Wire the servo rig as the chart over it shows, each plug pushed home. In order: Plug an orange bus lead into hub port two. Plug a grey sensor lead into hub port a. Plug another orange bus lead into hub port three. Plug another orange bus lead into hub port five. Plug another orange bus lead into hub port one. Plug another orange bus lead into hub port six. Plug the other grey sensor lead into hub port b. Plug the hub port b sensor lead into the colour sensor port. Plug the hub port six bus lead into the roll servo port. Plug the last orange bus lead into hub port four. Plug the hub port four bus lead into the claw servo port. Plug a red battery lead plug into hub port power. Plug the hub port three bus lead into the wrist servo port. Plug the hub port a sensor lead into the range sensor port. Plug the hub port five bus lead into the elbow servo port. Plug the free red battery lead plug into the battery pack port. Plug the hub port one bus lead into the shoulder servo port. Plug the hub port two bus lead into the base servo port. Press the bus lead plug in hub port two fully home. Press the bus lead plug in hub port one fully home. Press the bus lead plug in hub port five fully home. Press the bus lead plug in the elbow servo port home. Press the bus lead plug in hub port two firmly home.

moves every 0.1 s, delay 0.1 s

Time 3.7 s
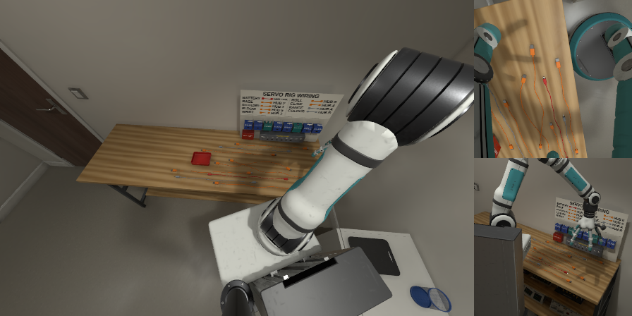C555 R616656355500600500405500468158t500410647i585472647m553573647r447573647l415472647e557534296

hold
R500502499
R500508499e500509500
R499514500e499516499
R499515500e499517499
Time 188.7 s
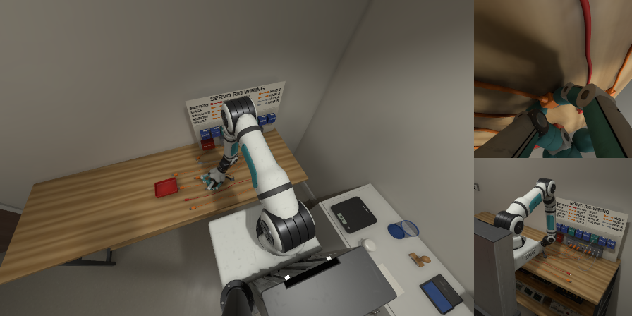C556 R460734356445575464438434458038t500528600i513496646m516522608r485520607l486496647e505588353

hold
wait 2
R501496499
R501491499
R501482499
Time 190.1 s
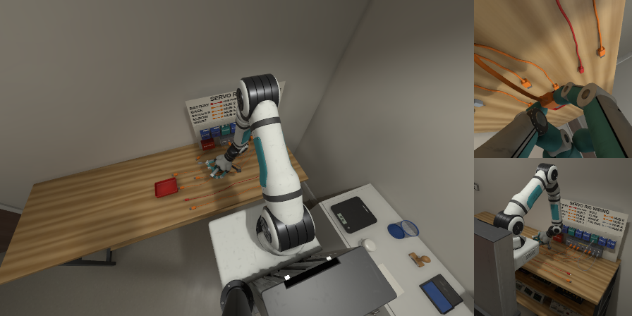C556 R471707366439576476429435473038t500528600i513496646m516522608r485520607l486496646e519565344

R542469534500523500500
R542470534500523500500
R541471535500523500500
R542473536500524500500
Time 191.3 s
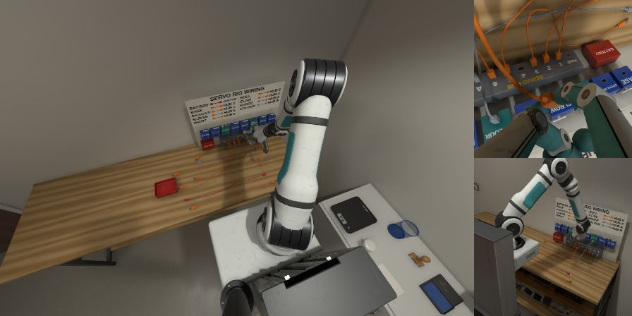C556 R526686416449575542442434549038t500528600i513496646m516522608r485520607l486496647e548553335

R543514540501524500500
R540515539501523499500
R536515538500521499500
R526515535500517499500
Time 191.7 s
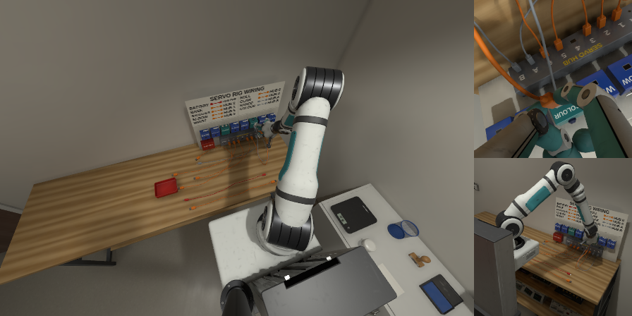C556 R544692433466575556462434565038t500528600i513496646m516522608r485520607l486496647e552561341

R516515531501513499500
R505513525501507499500
R498510518
R496505511
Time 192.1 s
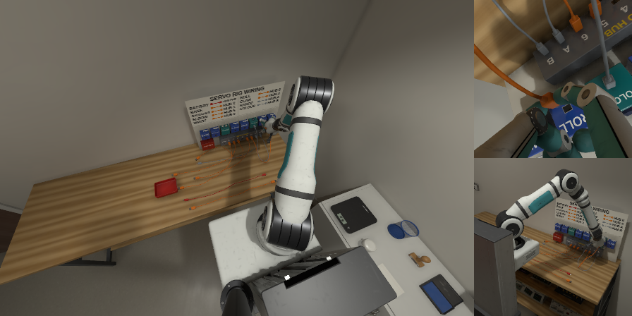C556 R553698447478576562475435572038t500528600i513496646m516522608r485520607l486496647e553570348

R497502506500501500500
hold
hold
hold
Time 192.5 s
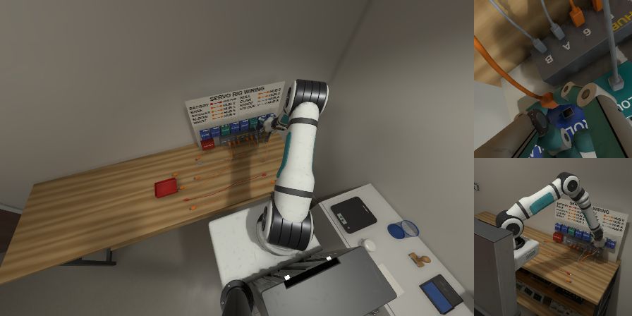C556 R552700451478576562476435572038t500528600i513496646m516522608r485520607l486496647e552573350

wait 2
R499500498
hold
R499499498
hold
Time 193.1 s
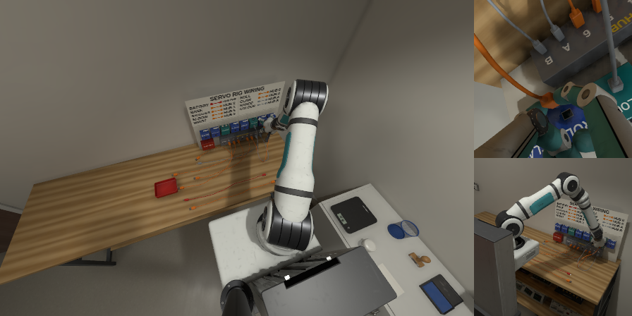C556 R551700450479576562476435572038t500528600i513496646m516522608r485520607l486496647e552573350

hold
Ri493502498l507502499
Ri489503495l511503494
hold
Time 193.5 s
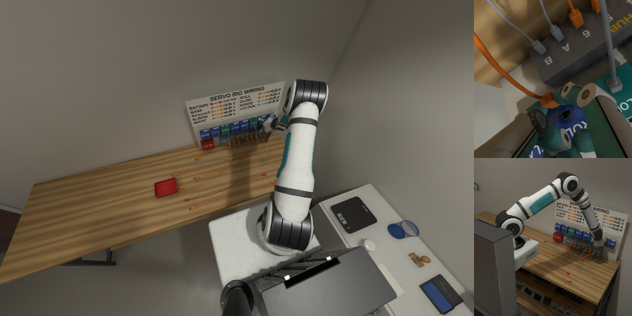C556 R551700450479576562476435572038t500528600i513497647m516522608r485520607l486496648e552572350

Rl511502493
Ri489500494l511500494
Rl510500495
hold
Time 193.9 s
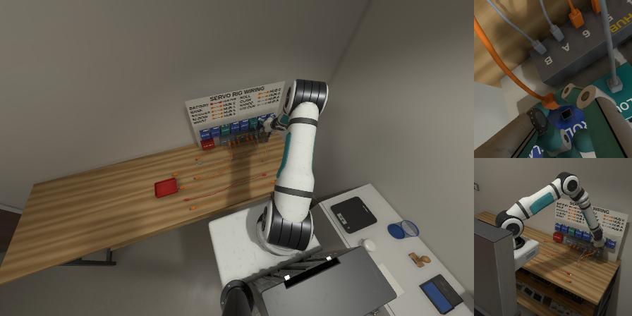C556 R551700450479576562476435572038t500528600i513498646m516522608r485520607l487498646e552572350

hold
hold
R500498499
R500497499
R500495500501499500500
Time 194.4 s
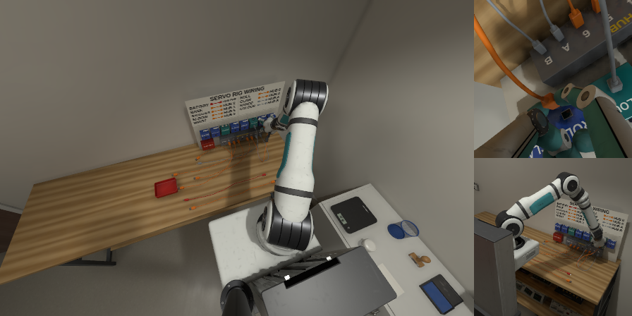C556 R551700450479576562476435572038t500528600i513498646m516522608r485520607l487497646e552572350

R500493501
R500493502500499500500
R499493503
R499495504500499500500
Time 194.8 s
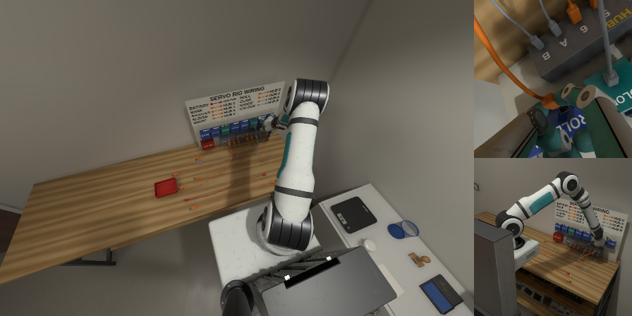C556 R551698451478575562475434571038t500528600i513498646m516522608r485520607l487497646e552572349

R498497504
R498499504
R498499503
R499499502
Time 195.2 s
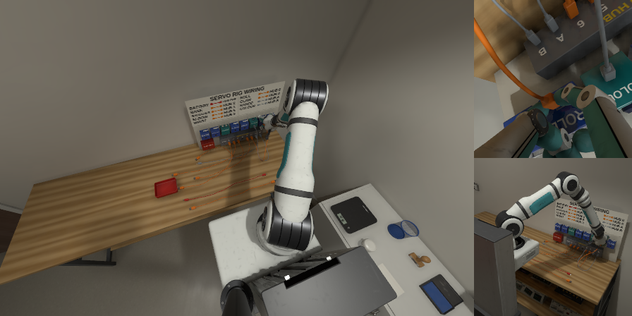C556 R551697453477576562474434571038t500528600i513497646m516522608r485520607l487497646e552572350

hold
hold
hold
R499498502
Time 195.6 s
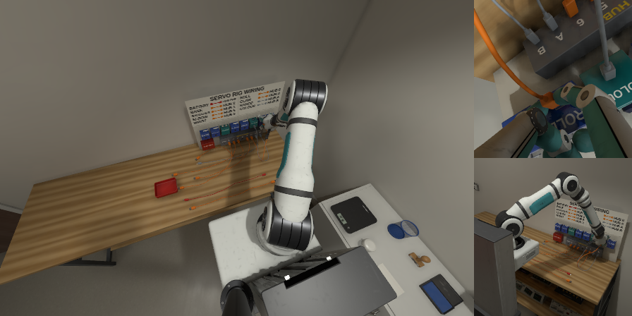C556 R550697454477576561474435571038t500528600i513496646m516522608r485520607l487496647e552572350

R499498503
R498498504
R498498504
hold
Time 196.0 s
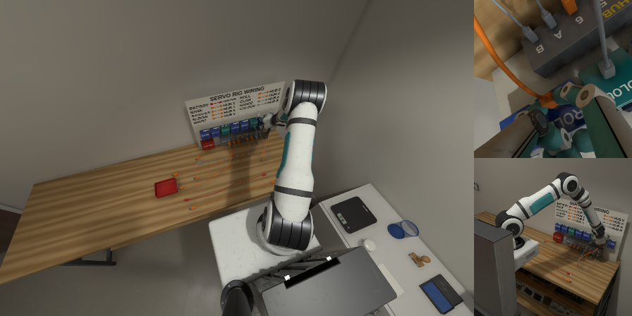C556 R550697455477576561474435571038t500528600i513496646m516522608r485520607l487495647e551573350

hold
hold
Ri506498500l497499500
Rl495498500
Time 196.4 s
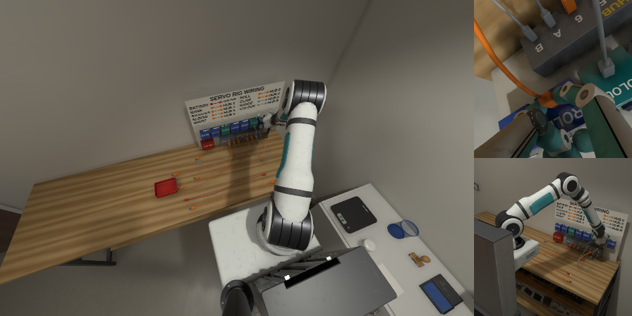C555 R550697456477576561474435571038t500528600i513495646m516522608r485520607l487495647e551573351

Rl494498500
Ri504499500l496499500
Ri501500500l499501500
Ri499501500l501501500
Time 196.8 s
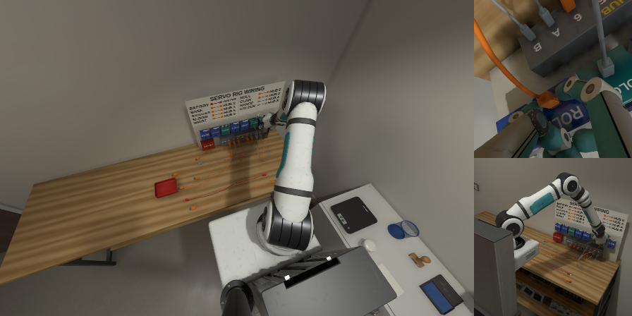C556 R550697456477576561474434571038t500528600i519493646m516522608r485520607l481493647e551573350

hold
Rl501501500
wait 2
R501499497
R501500496
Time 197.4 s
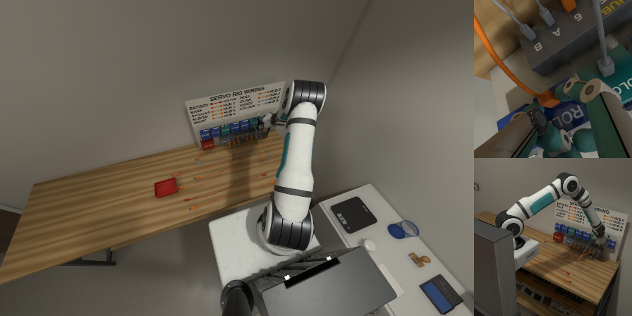C556 R550697456477575562474434571038t500528600i517494646m516522608r485520607l483494647e551573350

R502500493500501500500
R503501491
R503501490
R502501490500501500500
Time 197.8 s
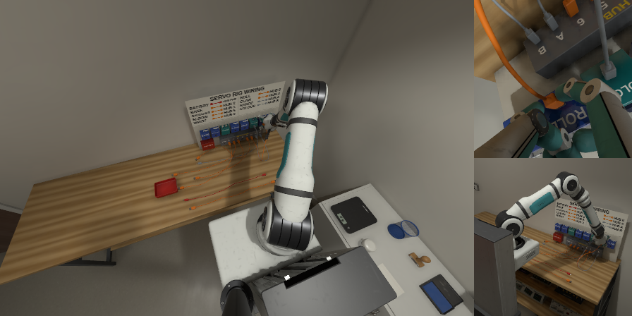C556 R551697453478576562475434571038t500528600i517494646m516522608r485520607l483494647e552572350

R502501492
R501500494
hold
hold
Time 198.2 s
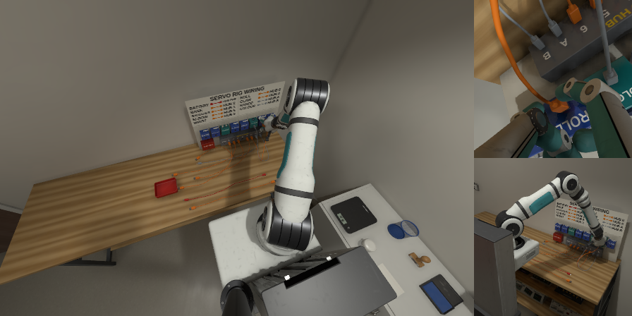C556 R552698451478576562476435572038t500528600i517494646m516522608r485520607l483494647e552571349

R500499499
hold
Ri494502500l506502500
hold
Ri494502500l506502500
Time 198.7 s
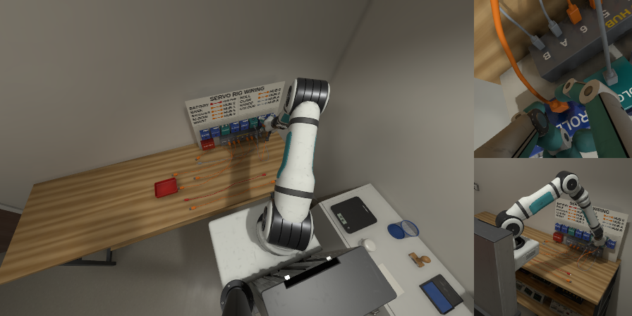C556 R552698451478576562476435572038t500528600i515495647m516522608r485520607l485495647e552571349

Ri494502499l506502499
Ri494502499
Ri496502500
Rl503501500
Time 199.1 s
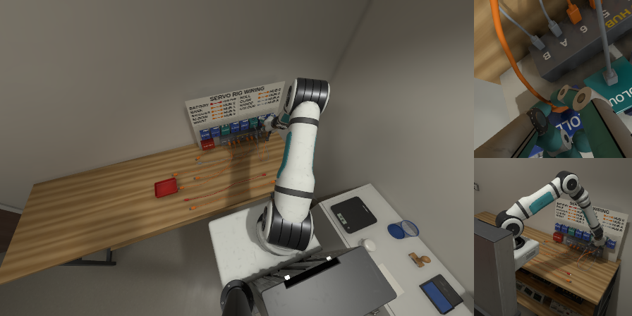C556 R552698451478576562476435572038t500528600i509497646m516522608r485520607l490497647e552571349

Ri496502500l505501499
Ri496502499l506501499
Ri495503498l507501498
Ri494503496l508502497
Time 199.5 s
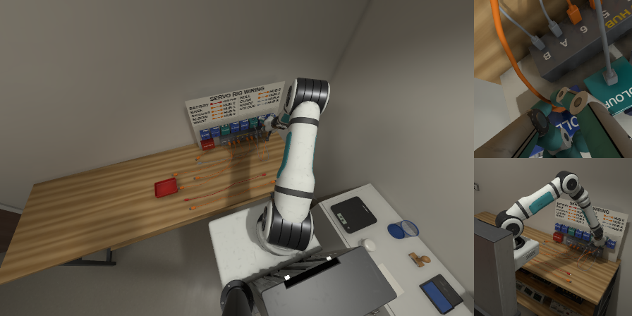C556 R552698450478576562476435572038t500528600i509497648m516522608r485520607l491497648e552571349

Rl508502495
Ri495502496l505500497
hold
hold
R499499501
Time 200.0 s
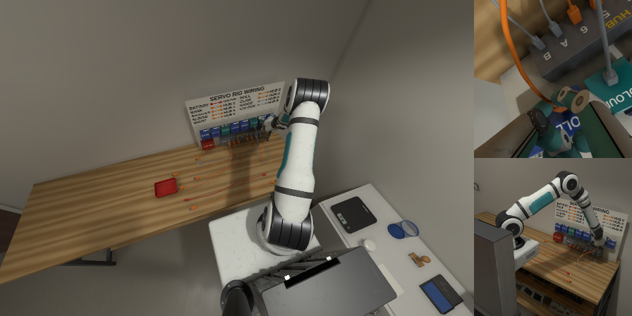C556 R552698450478576562476435572038t500528600i510497647m516522608r485520607l492497647e552571349

R499498502
R498498503
R498498505501500499500
R497499508
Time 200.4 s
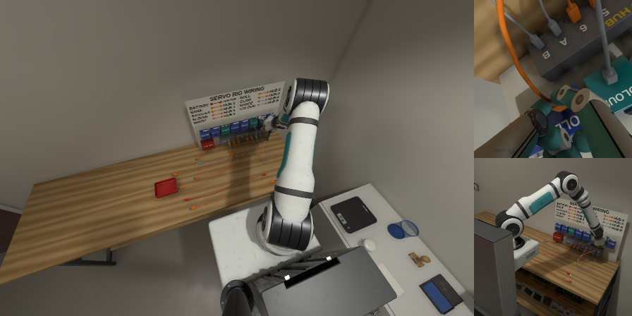C555 R551698451479576562476435572038t500528600i510496648m516522608r485520607l492495648e552571349

R496498509
R496498510i496505498l500507498
R496499510i495510497l499510498
R496500510i495512497
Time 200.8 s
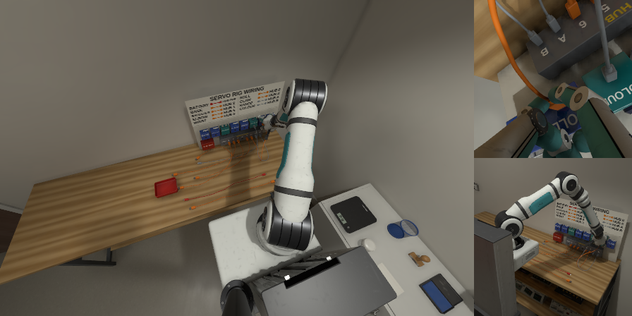C555 R550697454479576562475435571038t500528600i509493647m516522608r485520607l491493648e551572351

R497499508i495512497l503511496
Ri495512497l505512495
Ri494512496l508513495
hold
hold
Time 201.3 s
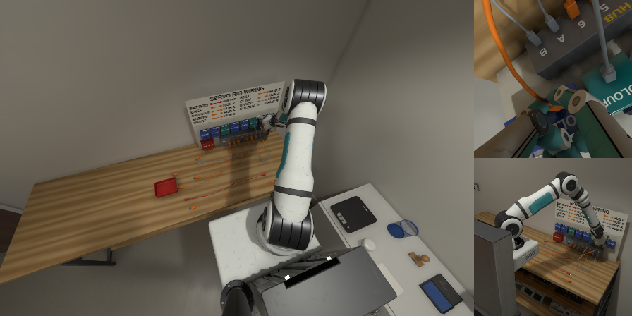C555 R550697454479576562475435572038t500528600i507494648m516522608r485520607l490494648e551572351

R498499507
R499499505
R499500503
R500500501
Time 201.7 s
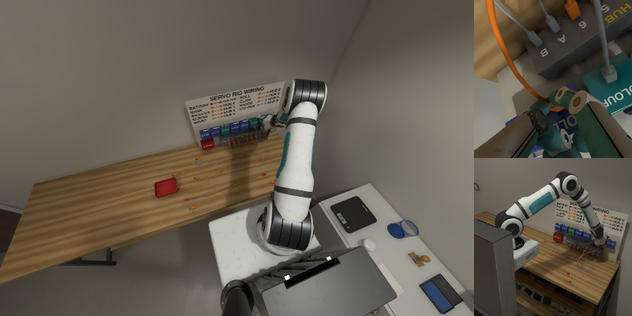C555 R551697454479576562475435572038t500528600i508496648m516522608r485520607l491496648e551572351

R500499500
R500499499
R500498500
Ri500495499l503496498
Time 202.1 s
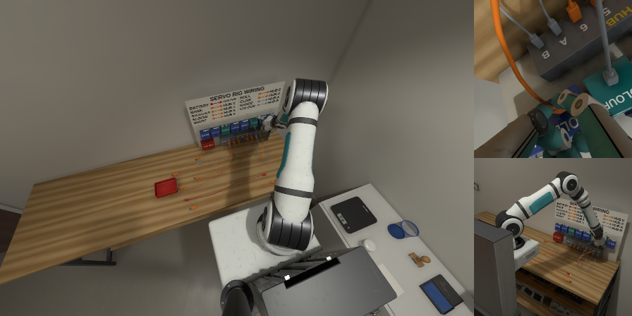C556 R551698452479576562475435572038t500528600i508501647m516522608r485520607l491501647e551572350

Ri502491501l505492498
Ri503489501l505491498
Ri504493500l496493500
Ri506499501l494497501
